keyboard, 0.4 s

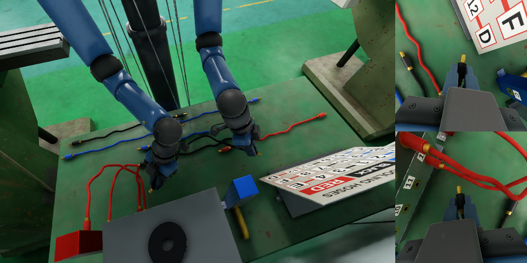R -160 596 145, -30 87 -39, -79 0 61, 16. L 166 566 246, 41 89 -22, -30 -9 -95, 15. Base. Camera 667, -3 87 50, 100 4 0

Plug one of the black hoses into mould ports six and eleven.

R> d6 f3 s16 q17 x15 L> a58 r7 s36 k3 e17 j1 x15
